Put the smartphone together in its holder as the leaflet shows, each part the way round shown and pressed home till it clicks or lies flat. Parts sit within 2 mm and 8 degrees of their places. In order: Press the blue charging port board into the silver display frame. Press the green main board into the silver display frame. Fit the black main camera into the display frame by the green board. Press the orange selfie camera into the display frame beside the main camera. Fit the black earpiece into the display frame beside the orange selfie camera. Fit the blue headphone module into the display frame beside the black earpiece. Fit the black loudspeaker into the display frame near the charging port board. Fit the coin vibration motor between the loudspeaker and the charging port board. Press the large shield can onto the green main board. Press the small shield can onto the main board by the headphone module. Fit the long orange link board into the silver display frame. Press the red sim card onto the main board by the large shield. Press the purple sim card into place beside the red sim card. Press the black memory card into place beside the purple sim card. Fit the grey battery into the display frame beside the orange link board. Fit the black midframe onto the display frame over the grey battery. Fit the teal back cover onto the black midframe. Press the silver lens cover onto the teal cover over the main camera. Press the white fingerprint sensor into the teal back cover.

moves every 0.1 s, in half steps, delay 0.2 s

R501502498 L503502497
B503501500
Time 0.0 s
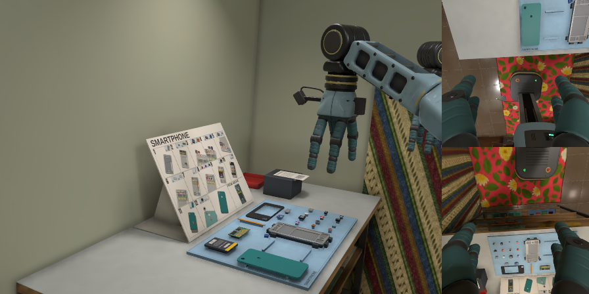C513 R631550521500600500445500416112t519434631i519566631m481566631r481434631e698532529 L557549458500600500554500584112t519566631i519434631m481434631r481566631e598531405

B510504501
B519508503
L495508496 B529511505
R495502496 B538514506
B544517507
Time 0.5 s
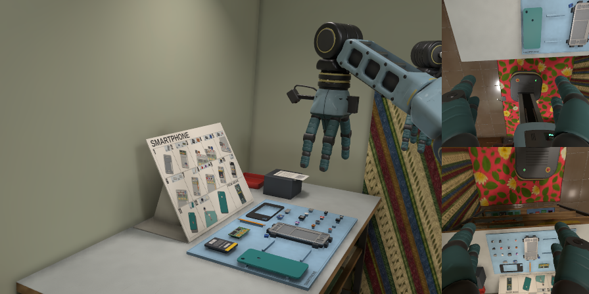C513 R623550522500600500446500416112t519434631i519566631m481566631r481434631e689532530 L550548459500600500554500584112t519566631i519434631m481434631r481566631e590531406

B549520507
B553521508
B555522508
B554521508
B552520508
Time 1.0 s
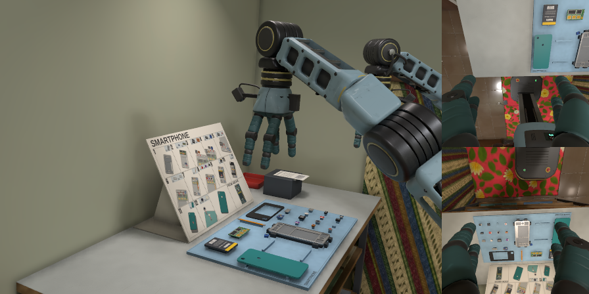C513 R592550526500600500448500414112t519434631i519566631m481566631r481434631e659532536 L520549461500600500551500586112t519566631i519434631m481434631r481566631e563531409

B548519508
B542517506
B534513505
B526510504
B517506503
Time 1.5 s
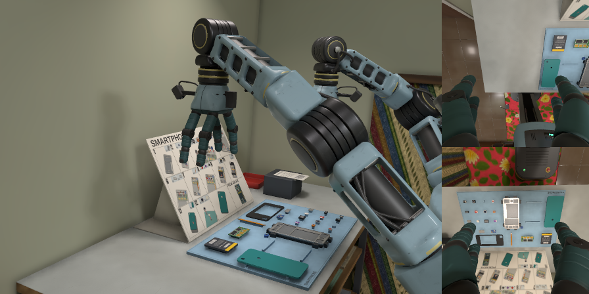C513 R563550528500600500451500413112t519434631i519566631m481566631r481434631e631532540 L493549461501600500549500587112t519566631i519434631m481434631r481566631e538531410

hold
hold
hold
hold
hold
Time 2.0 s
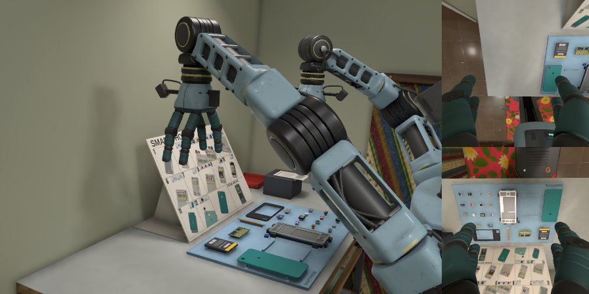C513 R560550529500600500451500413112t519434631i519566631m481566631r481434631e626532541 L490548461500600500549500587112t519566631i519434631m481434631r481566631e534530410

hold
hold
hold
hold
R501494498e495490496 L503494497e500494508
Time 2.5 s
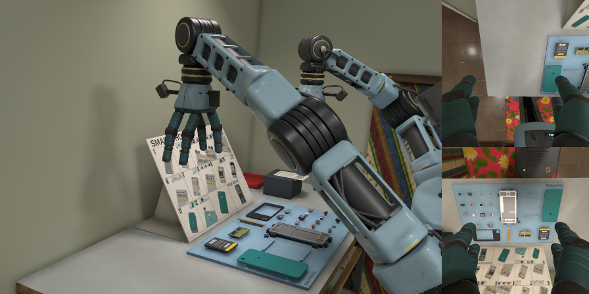C513 R559550529500600500451500413112t519434631i519566631m481566631r481434631e625532541 L489549461500600500549500587112t519566631i519434631m481434631r481566631e534531411

R501480498e495476496 L501480496e500480508
R501460498e495458496 L503462497e501464511
R503444497e493446494 L503446497e507454519
R503436497e491440493 L503438497e510448524
R503438497e493440494 L503438497e507446519
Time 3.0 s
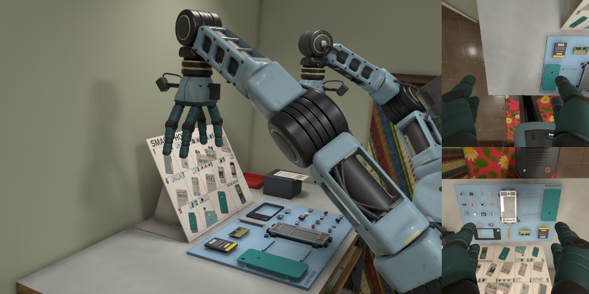C513 R559545529500600500451500413112t519434631i519566631m481566631r481434631e625527540 L489543461500600500549500587112t519566631i519434631m481434631r481566631e534526411

R501442498e495440496 L503442497e503446511
R501444498e495440496 L503444497e502446507
R501444498e497442497 L503446497e499446504
R502446499e496442499 L503448497e498446501
R502454499e499444502 L505456497e490448491
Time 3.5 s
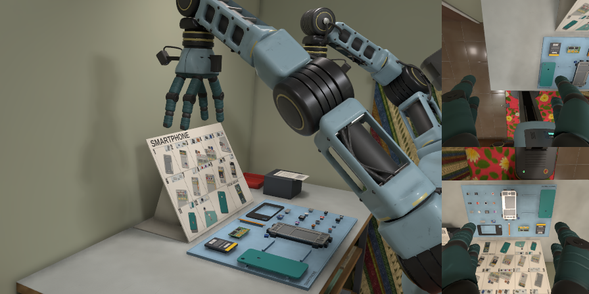C513 R559532529500600500451500413112t519434631i519566631m481566631r481434631e625515540 L489530461500600500549500587112t519566631i519434631m481434631r481566631e535514413

R503470497e499458502 L503472497e491458489
R501486496 L504488495
L504498495
hold
hold
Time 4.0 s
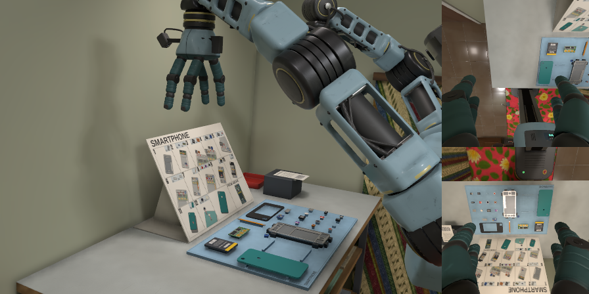C513 R559526529500600500451500413112t519434631i519566631m481566631r481434631e625507541 L489524461500600500549500587112t519566631i519434631m481434631r481566631e534506410

hold
hold
hold
R502500499
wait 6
R501516502500490500500t500506500i500494500m500494500r500506500
R499536510500478500500t500512500i500488500m500488500r500512500
R499572525500456500500t500511500i500489500m500489500r500511500
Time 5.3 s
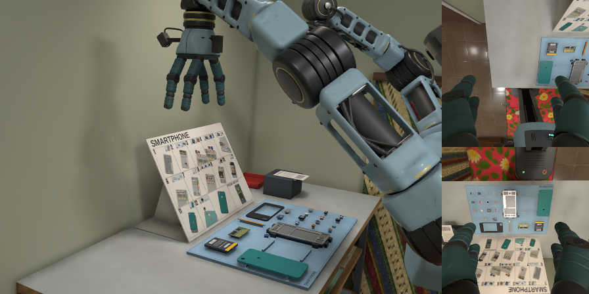C513 R559525529500600500451500413112t519434631i519566631m481566631r481434631e626507541 L489524461500600500549500587112t519566631i519434631m481434631r481566631e534506410

R498602537500438500500t500511500i500489500m500489500r500511500
R499628548500422500500t500501500i500498500m500498500r500502500
R500638550500414500500t500506501i500491501m500491501r500509501
R502644552500410500500t500503500i500496500m500496500r500504500e523568542
R504644551500410500500i500497499m500497499r500503499e525566536
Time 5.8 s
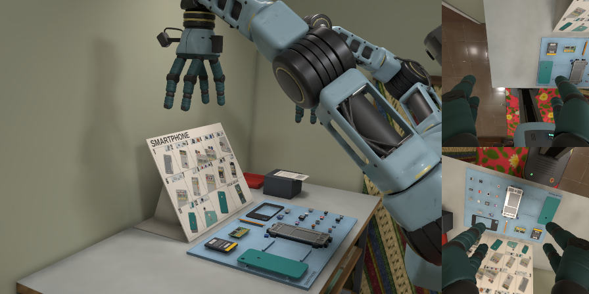C513 R558543536500600500487500401088t519448632i519552632m481552632r481448632e629518550 L489524462500600500549500587112t519566631i519434631m481434631r481566631e534506410

R506644552500410500500t500501500i500497500m500497500r500503500e525564530
R506644552501410502500t500508500i500488500m500488500r500512500e524562526
R508642552501410502500t500502500i500496500m500496500r500504500
R510638551501414502500t500498499i500503499m500503499r500497499
R510622546500422500500
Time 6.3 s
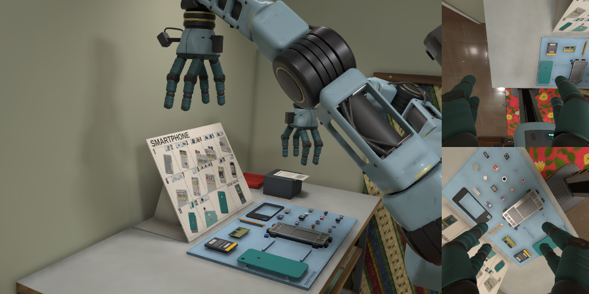C513 R559573547501600500550499413070t519456632i519542632m481542632r481458632e634532556 L489524462500600500549500587112t519566631i519434631m481434631r481566631e534506411

R509602540502436501500
R506574529502454501500
R505550518501468502500
R504526509
hold
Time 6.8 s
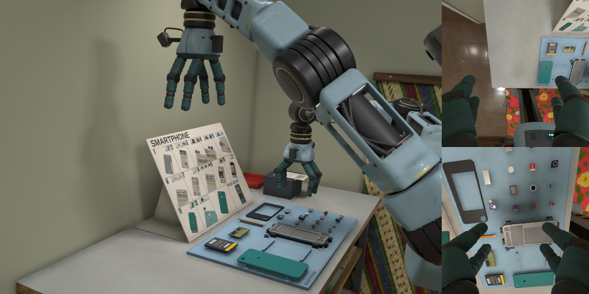C513 R560594555501600500583499445079t519452631i519547631m481547631r481453631e637540558 L489524462500600500549500587112t519566631i519434631m481434631r481566631e534506411

hold
R501502498
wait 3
R501500496
R502500494
hold
hold
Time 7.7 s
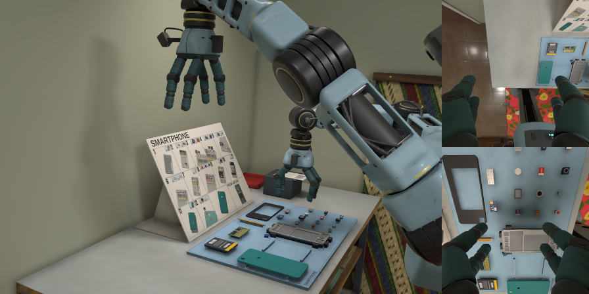C513 R561598557500600500587500451079t519452631i519547631m481547631r481453631e637541559 L489524462500600500549500587112t519566631i519434631m481434631r481566631e534506411

hold
R500506500500490500500t500505499i500495497m500495497r500505497
R498510501498478499500t500512489i500486485m500486485r500514485
R497520503496456501500t500515484i500482482m500482482r500518482
R496528507493436502500t500514484i500486485m500486485r500514485
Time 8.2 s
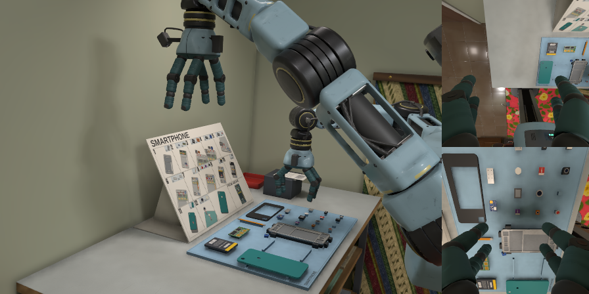C513 R561598557500600499589500455068t519458628i519542627m481542627r481458627e637541559 L489524462500600500549500587112t519566631i519434631m481434631r481566631e534506411

R495536511493422502500t500510488i500491489m500491489r500509489e491508502
R496540515491414502500t500509493i500492494m500492494r500508494e483506501
R495540517491410502500t500501500i500500499m500500499r500500499e479502500
R494542519490410499500t500502499i500496498m500496498r500504498e473508501
R494540521492410500500t500503499i500498499m500498499r500502499e471508500
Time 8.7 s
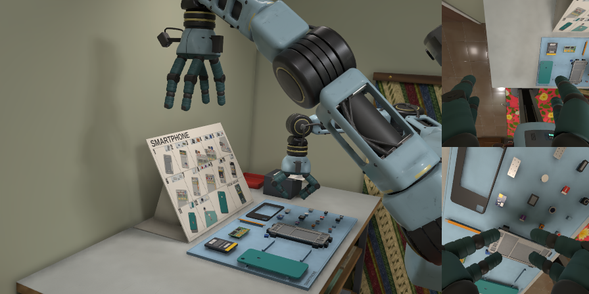C513 R559605559501600493600499507034t519475610i519525610m481525610r481475610e635543559 L489524462500600500549500587112t519566631i519434631m481434631r481566631e534506410

R493540523492410498500t500502498
R491540524493410496500t500502499i500497499m500497499r500503499
R491538524493412496500t500503498i500496498m500496498r500504498
R492534521493422496500t500505497i500493496m500493496r500507496
R493530517495436496500t500501499i500498499m500498499r500502499
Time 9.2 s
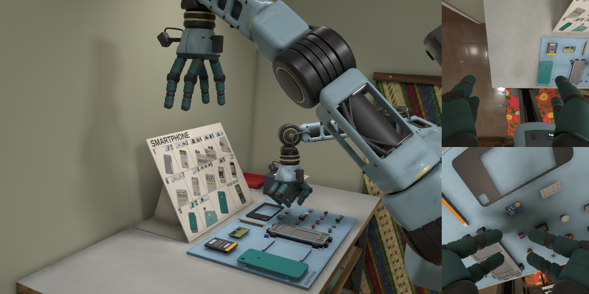C513 R558613565509599490576500566028t519478609i519522609m481522609r481478609e627545559 L489524462500600500549500587112t519566631i519434631m481434631r481566631e534506410

R496522513499454498500t500503499i500495498m500495498r500505498
R498514508501468498500t500499502i500502502m500502502r500498502
R499508504
hold
Ri500502501
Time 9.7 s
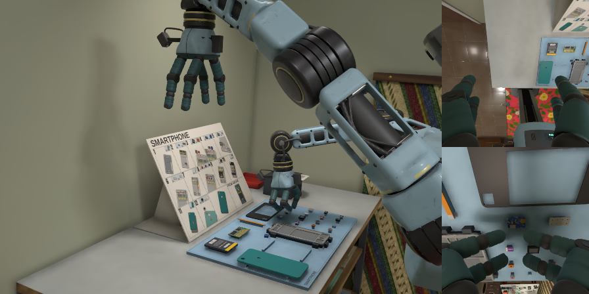C513 R557618568515599491550500587023t519480609i519519608m481519608r481481608e622547558 L489524462500600500549500587112t519566631i519434631m481434631r481566631e534506410

hold
R501500498500500500500
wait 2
R501508496
R502518499
R502524499500498500500
R502522499
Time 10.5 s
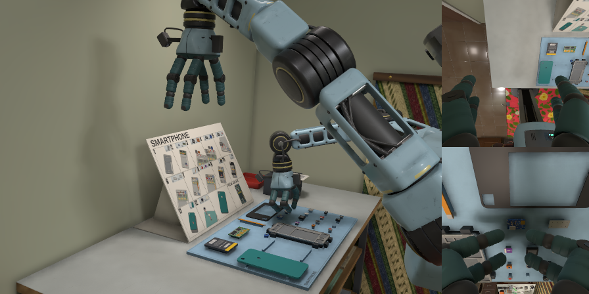C513 R557619568515599491549500587025t519480609i519520609m481520609r481480609e622548558 L489524462500600500549500587112t519566631i519434631m481434631r481566631e534506410

R503518497
R503512497
hold
hold
R501502498
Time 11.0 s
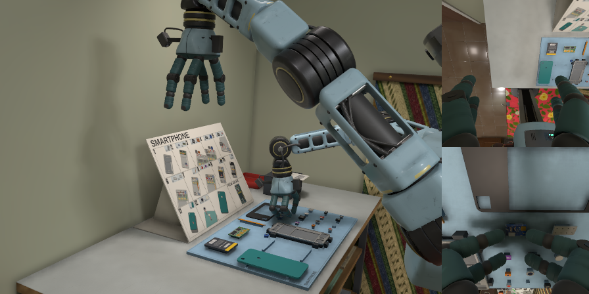C513 R557622568515598491548500588025t519480609i519520609m481520609r481480609e622549558 L489524462500600500549500587112t519566631i519434631m481434631r481566631e534506410

Rt500505500i500495500m500495500r500505500
hold
Rt500505500i500495500m500495500r500505500
Rt500505500i500495500m500495500r500505500
Rt500501500i500500501m500495500r500505500
Rt500500499i500500499m500495500r500505500
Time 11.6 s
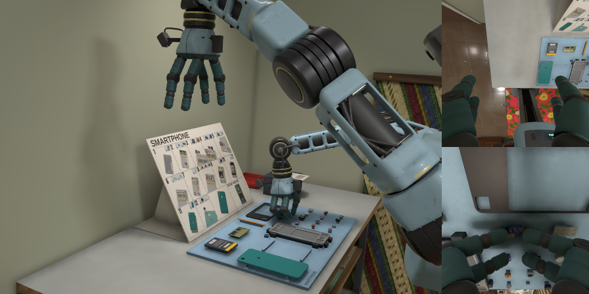C513 R557623568515599491548500588016t519484609i519516609m481515609r481485609e622549558 L489524462500600500549500587112t519566631i519434631m481434631r481566631e534506410

Rm500495500r500505500
R501500498m500495500r500505500
Rm500495500r500505500
Rm500497500r500503500
Rt500502499i500497499m500499499r500501499
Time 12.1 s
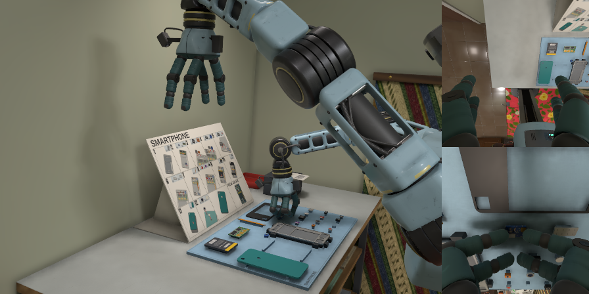C513 R557623568515598491548500588016t519484609i519517609m481508609r481492609e622549558 L489524462500600500549500587112t519566631i519434631m481434631r481566631e534506410

Rt500503498i500495497m500497496r500503496
hold
Rt500504498i500494497
Rm500497498r500503498
hold
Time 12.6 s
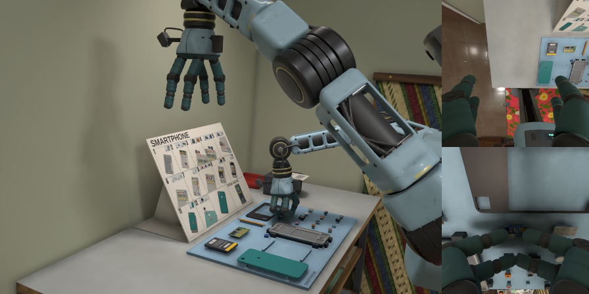C513 R557622568515598491548500588016t519485609i519517609m481506607r481494607e622549558 L489524462500600500549500587112t519566631i519434631m481434631r481566631e534506410

hold
hold
R501498498
R501494498
R504488495
R512480480
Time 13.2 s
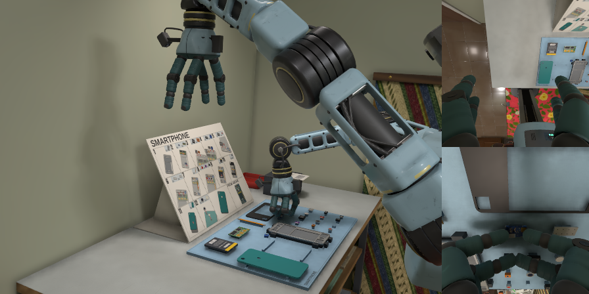C513 R557622568515598491548500588016t519485609i519517609m481506607r481494607e622549558 L489524462500600500549500587112t519566631i519434631m481434631r481566631e534506410

R526474462
R550476427e557482506
R571484396
R587492371
R593496362
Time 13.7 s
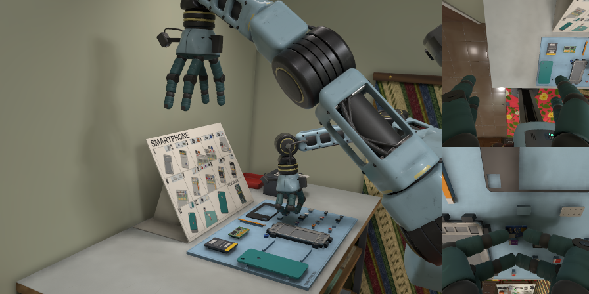C513 R563618559514599492548500588016t519485609i519517609m481506607r481494607e630547559 L489524462500600500549500587112t519566631i519434631m481434631r481566631e534506410

R586500373
R574502392
R554508420
R536514446
R521512469
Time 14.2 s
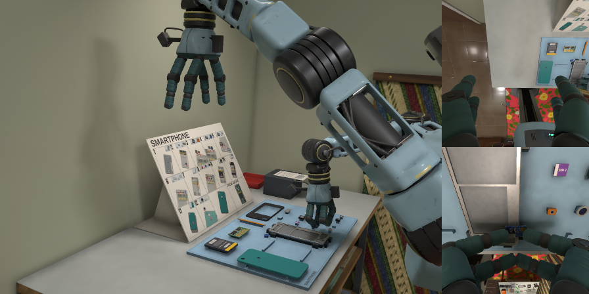C513 R579617535514599493548500588016t519485609i519517609m481506607r481494607e644549559 L489524461500600500549500587112t519566631i519434631m481434631r481566631e534506411

R511508484
hold
hold
hold
hold
R501506498
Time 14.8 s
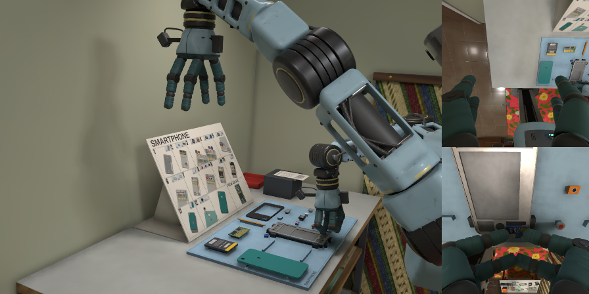C513 R582619531515598491548500588016t519485609i519517609m481506607r481494607e645550559 L489524462500600500549500587112t519566631i519434631m481434631r481566631e534506411

R499512498
R499514498
R499512498t500502499i500495497m500498499r500502499
R501508498t500501500i500498499m500499500r500501500
Rt500499500i500501500m500501500r500499500
Rt500497500i500504500m500503500r500497500
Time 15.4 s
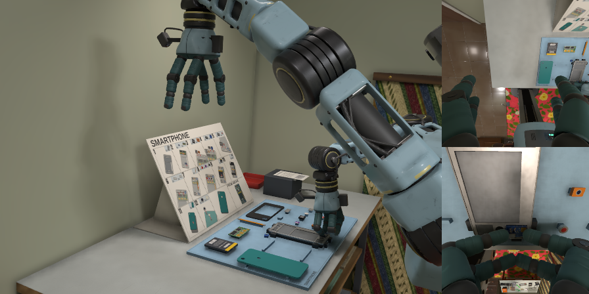C513 R582621531515598491548500588016t519485609i519517609m481506608r481494608e644550559 L489524462500600500549500587112t519566631i519434631m481434631r481566631e534506411

Rt500494500i500506500m500505500r500495500
Rt500496500i500504500m500512500r500488500
Ri500501500m500511501r500489501
hold
hold
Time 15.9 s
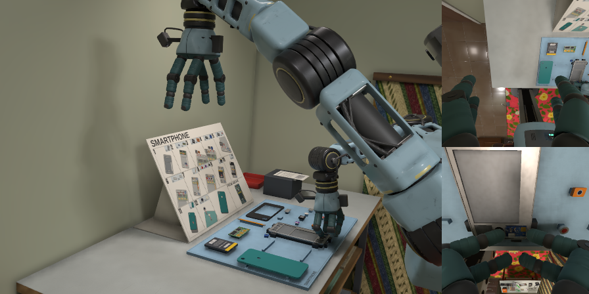C513 R582621531515598491548500588025t519480609i519521609m481516608r481484608e644550559 L489524462500600500549500587112t519566631i519434631m481434631r481566631e534506411

hold
R507496498m500501500r500499500
R513492499t500505500i500495500m500495500r500505500
Rm500495500r500505500
Rt500505500i500495500
Rt500505500i500495500m500495500r500505500
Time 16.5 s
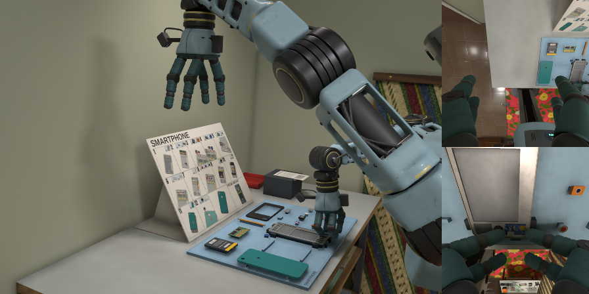C513 R583620531515599491548500588020t519482609i519519609m481518609r481482609e646550559 L489524462500600500549500587112t519566631i519434631m481434631r481566631e534506411

Rt500505500i500495500m500495500r500505500
Rt500505500i500495500m500495500r500505500
Rt500505500i500495500m500495500r500505500
Rt500505500i500495500m500495500r500505500
Rt500505500i500495500m500495500r500505500
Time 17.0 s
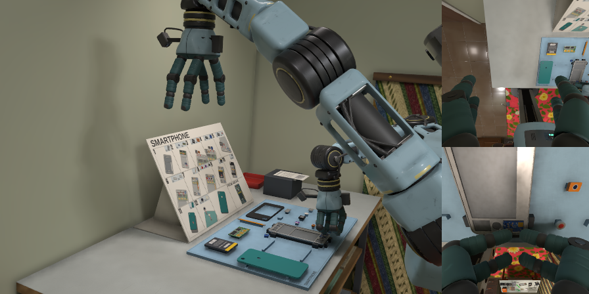C513 R583620531515598491548500588005t519490609i519512609m481511609r481489609e646550559 L489524462500600500549500587112t519566631i519434631m481434631r481566631e534506411

Ri500495500m500496500r500504500
Rt500502499i500497498m500498499r500502499
R501506498t500502498i500497497m500497498r500503498
R502512499i500497497
R502520499
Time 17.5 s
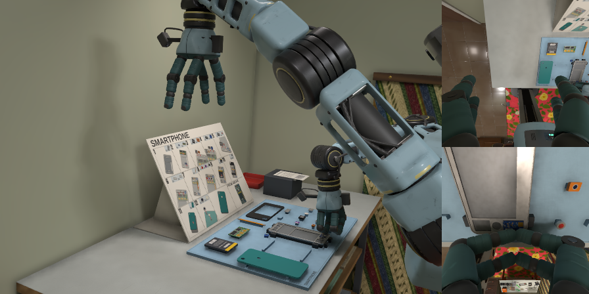C513 R583620531515598491548500588000t519495609i519507609m481506609r481494609e646550559 L489524462500600500549500587112t519566631i519434631m481434631r481566631e534506411

R501522498t500502499
R501524498t500502499i500496497m500496497r500504497
R501526498t500504499i500492496m500493495r500507495
Rt500505498i500490494m500490493r500510493
R502522501m500491493r500509493
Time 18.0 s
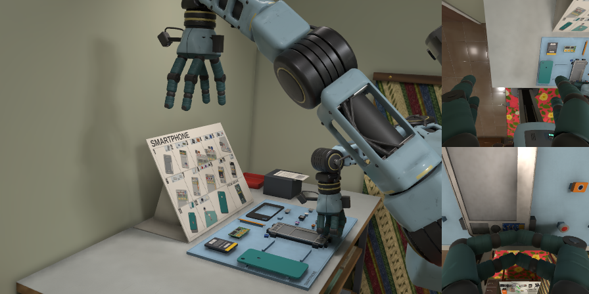C513 R583622531514599492548500588000t519496606i519507607m481506609r481494609e646551559 L490524461500600500549500587112t519566631i519434631m481434631r481566631e534506411

hold
Rt500504500
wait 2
R502498501
R500480500t500503501e498486499
R487470502499490496500t500498502i500497499m500498497r500502497
R468468503499474498500t500487502i500509501m500510500r500490500
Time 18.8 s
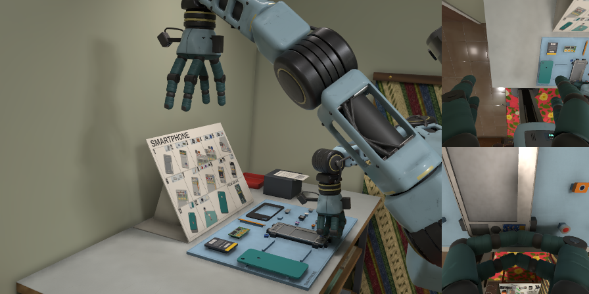C513 R583622531514599492548500588000t519497606i519507607m481505608r481495608e646551559 L489524461500600500549500587112t519566631i519434631m481434631r481566631e534506411

R436478507501448498500t500484502i500518501m500519501r500481501
R404490510500424500500t500482502m500518502r500482502
R377498515500406500500t500489501i500512501m500512501r500488501
R362502517500396500500
R356502517499392502500
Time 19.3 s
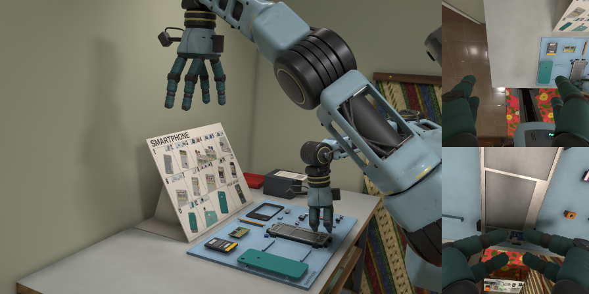C513 R572617533517598497519500598028t519478610i519522610m481522610r481478610e630546559 L489524461500600500549500587112t519566631i519434631m481434631r481566631e534506411

R352502516501392502500i500501500e368492458
R350500515501394504500e377496450
R352500514501396504500
R370502513501406504500
R389502510501422502500
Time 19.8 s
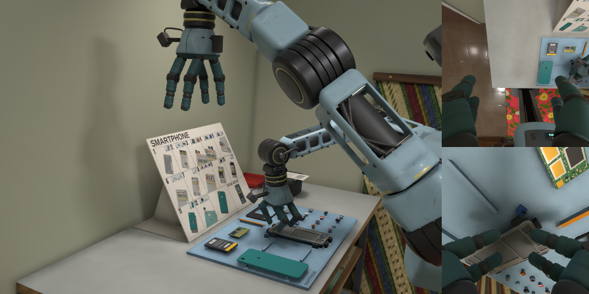C513 R542618538516598508447501585035t519475610i519525610m481525610r481475610e602545551 L489524462500600500549500587112t519566631i519434631m481434631r481566631e534506410

R419504506501442502500
R446504505501460502500
R472504502
hold
hold
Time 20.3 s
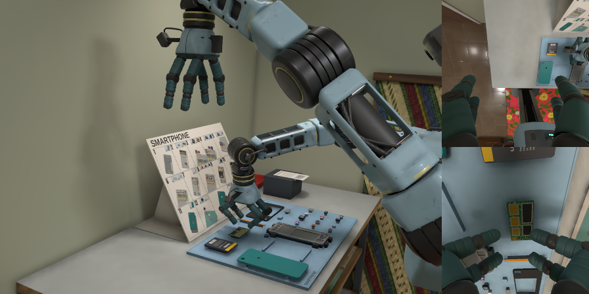C513 R522618540510599514414502551035t519475610i519525610m481525610r481475610e590547543 L489524461500600500549500587112t519566631i519434631m481434631r481566631e534506410

R500502500
hold
hold
R502510501
R504518501501500502500
R506522502
